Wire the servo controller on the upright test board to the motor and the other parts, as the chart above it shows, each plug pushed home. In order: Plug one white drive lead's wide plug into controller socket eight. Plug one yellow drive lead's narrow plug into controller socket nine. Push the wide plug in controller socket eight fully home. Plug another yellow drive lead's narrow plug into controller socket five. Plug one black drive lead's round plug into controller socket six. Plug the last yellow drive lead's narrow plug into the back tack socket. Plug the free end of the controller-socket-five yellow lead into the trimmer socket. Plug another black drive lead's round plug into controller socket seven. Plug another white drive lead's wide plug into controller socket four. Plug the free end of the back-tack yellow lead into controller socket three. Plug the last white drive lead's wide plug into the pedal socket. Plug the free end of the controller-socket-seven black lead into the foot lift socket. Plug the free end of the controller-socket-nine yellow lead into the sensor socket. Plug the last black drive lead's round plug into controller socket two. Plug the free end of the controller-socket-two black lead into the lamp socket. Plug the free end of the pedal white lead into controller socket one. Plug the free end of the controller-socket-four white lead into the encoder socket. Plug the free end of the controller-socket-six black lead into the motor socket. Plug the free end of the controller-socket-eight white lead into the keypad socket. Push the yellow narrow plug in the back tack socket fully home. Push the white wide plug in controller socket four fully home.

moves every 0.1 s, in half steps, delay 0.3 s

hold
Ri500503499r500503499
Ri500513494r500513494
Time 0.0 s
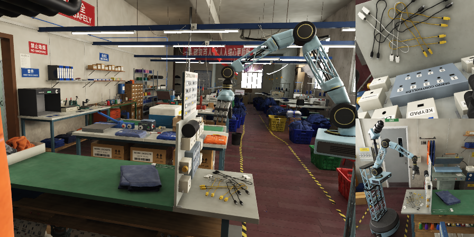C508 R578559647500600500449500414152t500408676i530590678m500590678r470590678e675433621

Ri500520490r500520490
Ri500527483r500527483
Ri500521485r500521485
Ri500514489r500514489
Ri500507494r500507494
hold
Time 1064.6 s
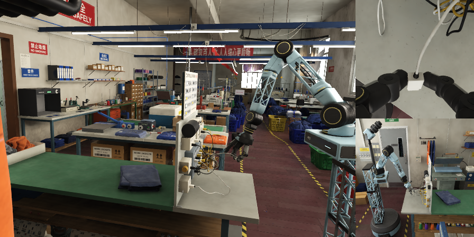C508 R600622649467594495460491591016t500480675i530594676m500519677r470594677e666449655

R475456498516470497500
R484472498512480497500
R491488500
R496496500502496499500
hold
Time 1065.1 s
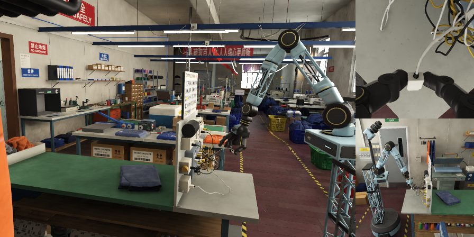C508 R594610648471596501437480575016t500480675i530594676m500519677r470594677e663440634

hold
hold
hold
R497496499504490500500
R490490498508478499500
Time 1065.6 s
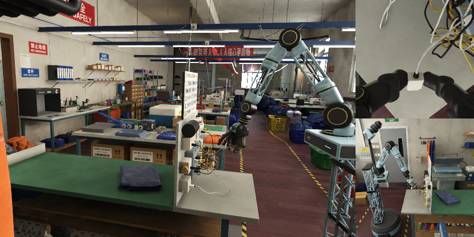C508 R594609649472596501435480573016t500480675i530594676m500519677r470594677e663439632

R481480495515460500500
R476474495522444501500
R474470496527434501500
R471468498527432501500
R470470500525432502500
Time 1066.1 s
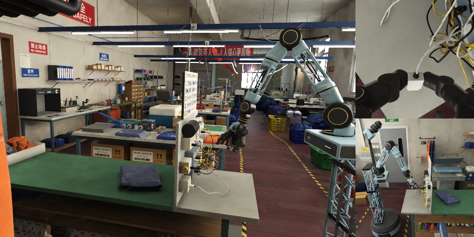C508 R591607648471596503420474555016t500480675i530594676m500519677r470594677e663438629

R473472503527432501500
R474474505529434501500
R473476503529434501500
R470482507528434503500
R471484513528434505500
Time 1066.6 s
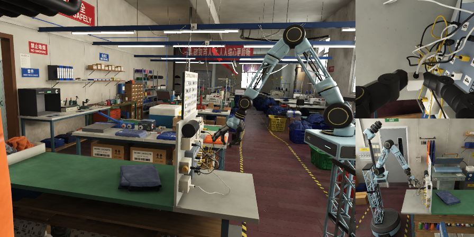C508 R583599648466594507406467489016t500480675i530594676m500519677r470594677e666435626

R469488518527432506500
R464492518527432506500
R462494523524436509500
R458494523519440509500e517526580
R458492523512450508500e522534591
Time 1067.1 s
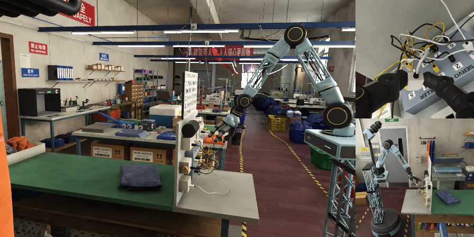C508 R575594651459591507434476429016t500480675i530594676m500519677r470594677e668437634

R453490523507458506500
R455492522506468504500
R456492519503476503500
R460494513501486502500
R464498512501494502500
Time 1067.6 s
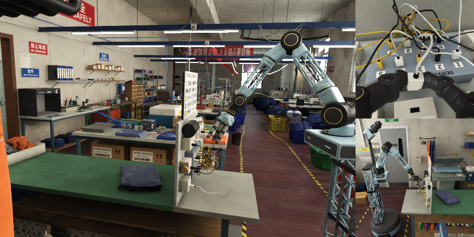C508 R563592657452588498477485404016t500480675i530594676m500519677r470594677e672445655

R466500508
R469500505
R476500504
R485500505
hold
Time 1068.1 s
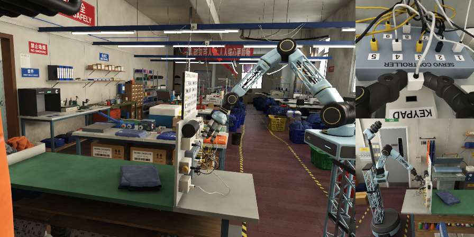C508 R553591660451587495486487402016t500480675i530594676m500519677r470594677e670452662

hold
hold
R500500500500498500500
hold
hold
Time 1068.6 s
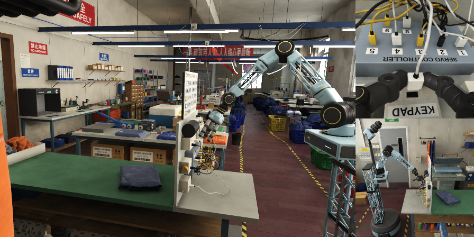C508 R550591661451587495486487402016t500480675i530594676m500519677r470594677e669453662

hold
hold
hold
hold
hold
R497498499
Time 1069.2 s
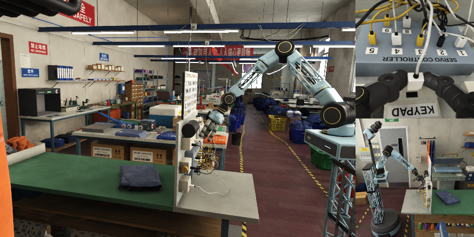C508 R550591661451587495487487402016t500480675i530594676m500519677r470594677e669453663

R496498500498502501500
R494498501
R492498501
R489498500500502500500
R487498501498502501500
R490496502
R493498503
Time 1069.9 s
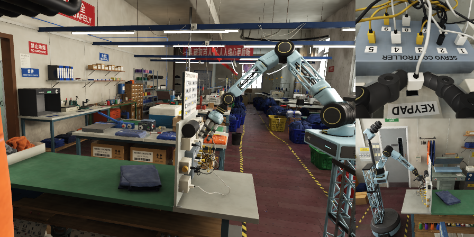C508 R548591661451587495486486402016t500480675i530594676m500519677r470594677e668453663

R492498501
R491500500
R492500501
R495500502
R495498502
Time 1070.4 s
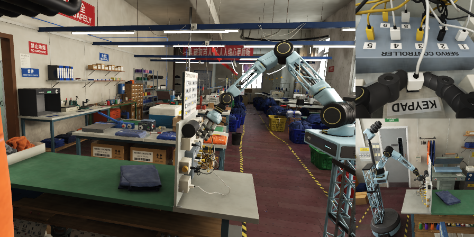C508 R546591661451587494485485402016t500480675i530594676m500519677r470594677e667455664

R492500501
R492500501
R500500500
hold
hold
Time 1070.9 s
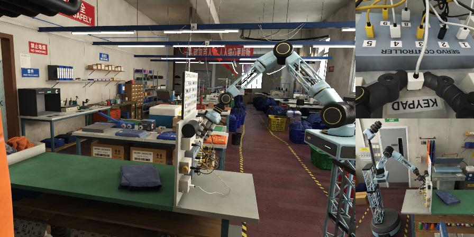C508 R545591662451587494485485402016t500480675i530594676m500519677r470594677e667455664

hold
hold
hold
hold
R499500498
R497500499
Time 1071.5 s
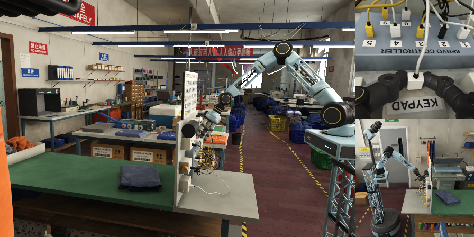C508 R544591662451587494485485402016t500480675i530594676m500519677r470594677e667455664

R496498500
R494498501
R492500501
R489500500
R487500501
R487500501
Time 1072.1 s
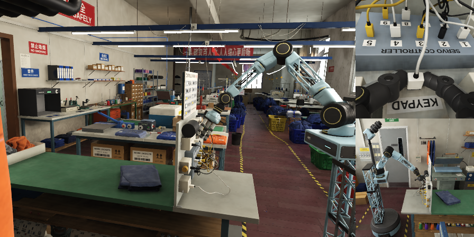C508 R544591662451587494485485402016t500480675i530594676m500519677r470594677e667455664

R486498502
R486498502
R484500503
R482500504
R486500502
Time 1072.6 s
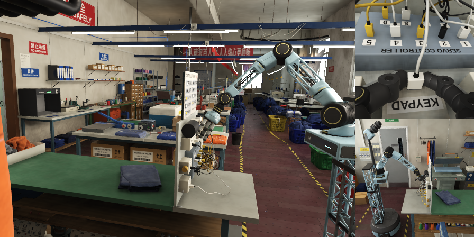C508 R544591662451587494485485402016t500480675i530594676m500519677r470594677e666456664

hold
hold
R486500502
hold
R484498503
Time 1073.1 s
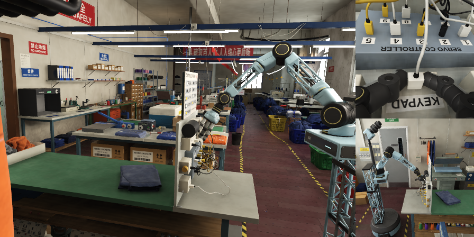C508 R543591662451587494485485402016t500480675i530594676m500519677r470594677e665457665

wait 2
R492500501
R499500498t500516493m500475489
R499500498t500506498m500491497
R499500498t500499500m500500501
Rm500501500
hold
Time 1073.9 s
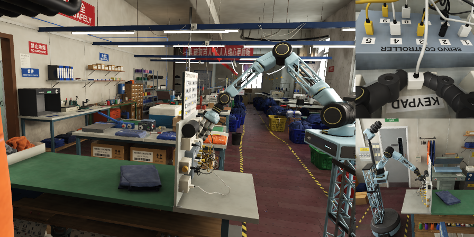C508 R543591662451587494485485402016t500480675i530594676m500519677r470594677e666456664

Rt500500499m500501499
Rt500497500i500504498m500503500r500504498
Rt500494500i500512494m500506500r500513493
Rt500493500i500516492r500519489
Rt500494500i500520488r500519488
R501498497t500495500r500515491
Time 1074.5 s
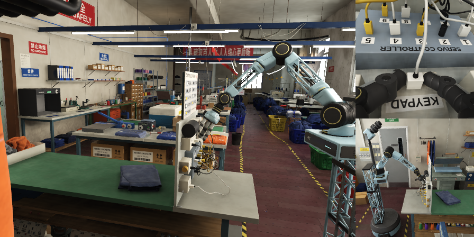C508 R543591662451587494485485402025t500475675i530598674m500523678r470599674e666456664

R508498494t500496501i500512492r500516489
R516498491t500499501i500508494r500518488
R521498489t500502500i500506495r500519486
R520498487t500503500r500521484
R514498492r500517485
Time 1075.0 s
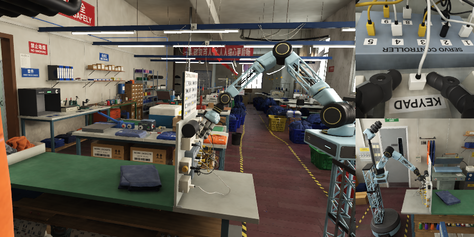C508 R545591663451587495484485402035t500468676i530622660m500527678r470605671e667455664

Rr500506495
R501502502500500500500r500500501
Rr500496504
hold
Rr500499500
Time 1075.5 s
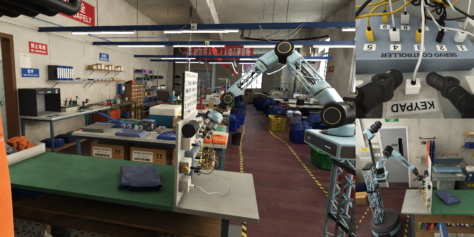C508 R547591661450587494485485402032t500471676i530625657m500527678r470628653e668454663

R506498499r500502498
R512498497r500504496
R524492494r500503497
R534486494r500504496
R543474494500500496500
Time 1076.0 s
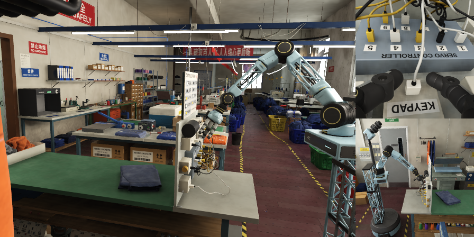C508 R548591660450587494485485402032t500471676i530625657m500527678r470621660e669453663

R544460496500500491500t500498500m500502500
R544450505502502484500t500494500m500506500
R543444514506502478500t500491500m500509500
R540438522506502473500t500489500m500511500
R538438527506504469500t500488500m500511500
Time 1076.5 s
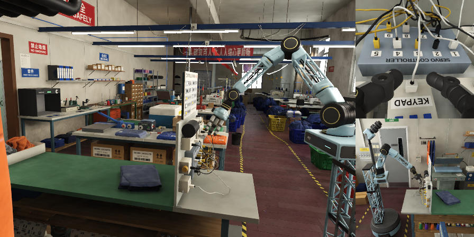C508 R559582660456589496483487402036t500469676i530625657m500529678r470621660e678445659

R536440528505506467500t500488500m500511500
R531446526504506470500t500488500m500511500
R523458518503504477500t500488500m500512500
R516472512502502484500t500488500m500512500
R507486506502502490500t500487500m500512500
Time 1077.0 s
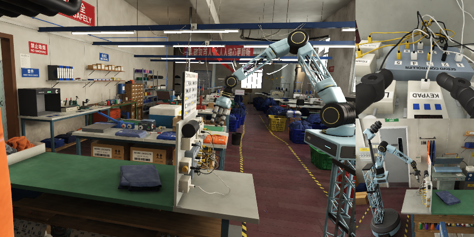C508 R570567667479598502478497402069t500453676i530625657m500545678r470621660e682439651

R501496502t500487500m500511500
R500500500t500489500m500509500
Rm500506500
hold
hold
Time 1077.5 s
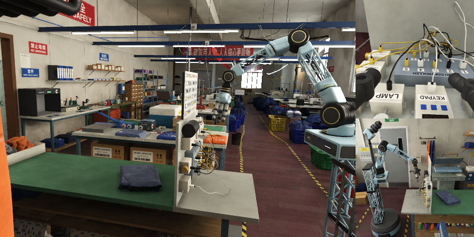C508 R572563668487599504477500403104t500436676i530625657m500562678r470621660e682438650

R503504512500496500500
R510510528500492500500
R516516552499486498500
R522522569499480498500
R526526580499478498500
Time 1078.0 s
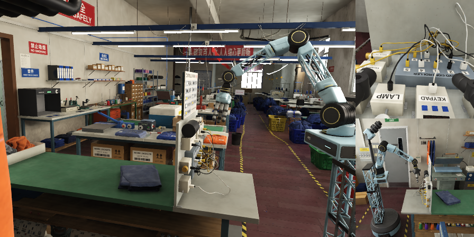C508 R573564670487599504479501402110t500432676i530625657m500565678r470621660e682439650

R529528586499476498500
R525530587499474498500
R522534584499474498500
R514538581501474497500e508550564
R508544577502472499500e504556564
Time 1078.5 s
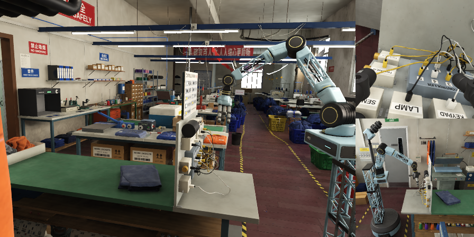C508 R580571692488599500501500400110t500432676i530625657m500565678r470621660e686447666

R500548574500472500500
R496550570500472500500
R494550566502472499500
R495546559503476501500
R496534545503482501500
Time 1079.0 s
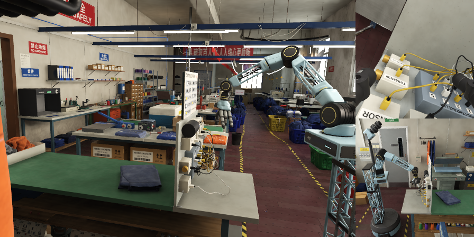C508 R581583713490599496527499404110t500432676i530625657m500565678r470621660e687463683

R498520529501488502500
R499508512
R500502504
R500500500502500499500
hold
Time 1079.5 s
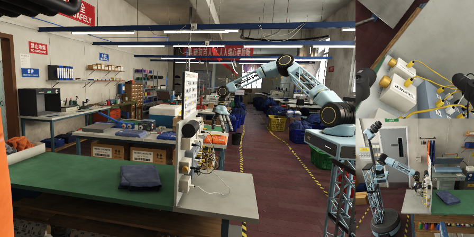C508 R580591723491599495542499409110t500432676i530625657m500565678r470621660e685472690

R502498499500502500500t500504500m500498500r500503497
R515496494498510501500t500508500m500495500
R531494486496522502500t500511500m500491500
R556492478493542503500t500510500m500489500r500504496
R574490470489558505500m500489500
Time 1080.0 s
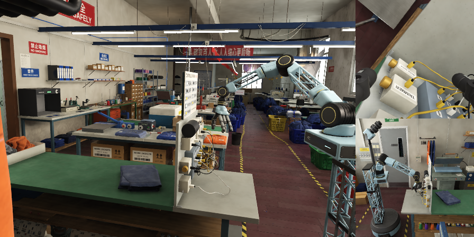C508 R581591723491599495539499408105t500435676i530625657m500563678r470620661e686472690

R578490468486568508500t500505500m500489500
R569494468485574506500t500505500m500489500
R553500470485578505500t500506500m500488500
R539504474483580505500t500508500m500488500
R533508475484580509500t500510500m500488500
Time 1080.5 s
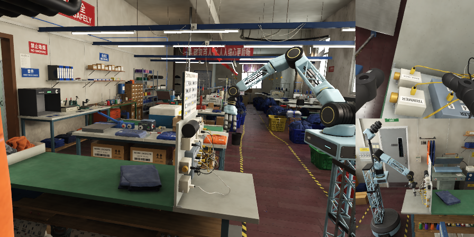C508 R597589717483598493493492401080t500445676i530625657m500549678r470620661e697460684

R532508477486580508500t500511500m500489500
R525510478485580506500t500512500m500489500
R516512482485578505500t500512500m500495500
R511514486482576504500t500512500m500495500
R509514490481574502500t500502500m500498500
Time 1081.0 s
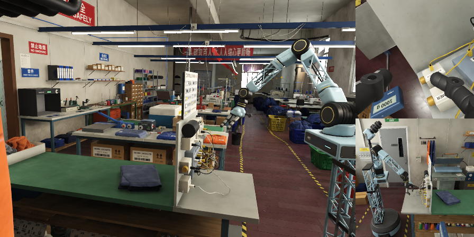C508 R607591709471596498424476440047t500459676i530625657m500529678r470620661e701446669

R507516490480574504500t500506498i500497502m500488497r500503497
R504518489480574504500t500503499i500501500m500499500r500505495
R504520494479572503500t500505500i500501499
R498522496477570501500r500506495
R496528500474568500500t500504499i500499501m500493498r500505496
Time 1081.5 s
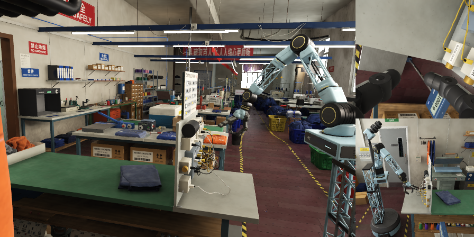C508 R609595706468595502406468509028t500469675i530623658m500520677r470619662e694442662

R493530503470568502500t500510497i500494505m500482494r500499500
R491532504469568505500t500501500i500501500m500502500r500502498
R490534507469570509500
R480540509467568514500
R472548510467566519500m500505502
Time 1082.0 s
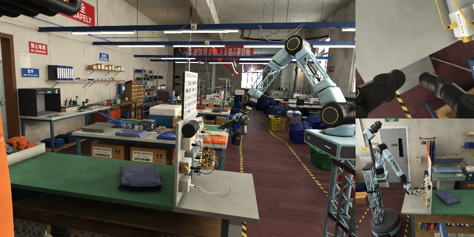C508 R608603707467594499434478572014t500477674i530622659m500513675r470621660e686445664

R466550513468562521500r500501499
R463548514471556524500
R464542512476548524500
R472534510483538521500
R475528507488530518500
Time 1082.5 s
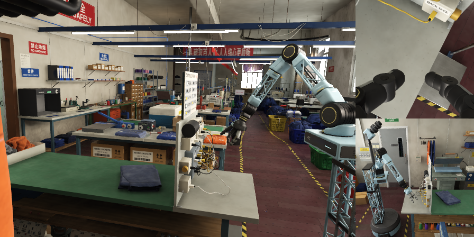C508 R600615709451587496490499599028t500474676i530625657m500525678r470624657e692459681

R477526503490528517500
R476526506492526517500
R466528508495524518500e580620572
R457530506496520517500e555620561
R451530502497514514500e526602545
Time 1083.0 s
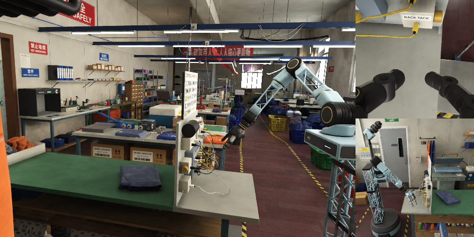C508 R592623711438579502519513597028t500474676i530625657m500525678r470625657e710481701

R452530501500508511500e506586533
R452528499501506508500e499582527
R451528502501504508500e495582524
R452528501501504508500e496580521
R452528501501506508500e493580518
